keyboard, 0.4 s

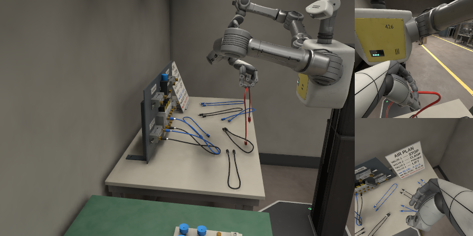R 358 254 2021, 0 66 -75, -51 64 57, 24, tips 15 30 134, 25 71 135, 6 70 135, -11 71 131. L 334 416 1422, -6 83 -56, -99 0 11, 0, tips 18 -40 123, 22 -55 124, 7 -49 67, -11 -46 60. Base. Camera 759, 0 37 93, 100 0 0

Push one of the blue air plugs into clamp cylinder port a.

L> r1
